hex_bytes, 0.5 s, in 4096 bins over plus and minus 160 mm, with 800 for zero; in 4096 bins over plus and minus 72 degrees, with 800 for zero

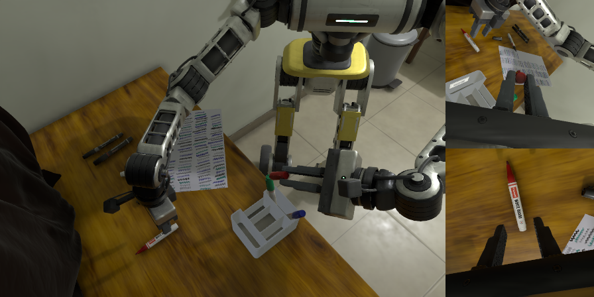R -200 691 261, -8 99 -10, -60 4 80, 40. L 87 518 277, -83 39 40, 27 -34 90, 14. Camera 766, -6 83 56, 100 7 0

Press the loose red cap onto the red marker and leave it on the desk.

80C7ED8C98047FF80AA2E800800800800800800FF6
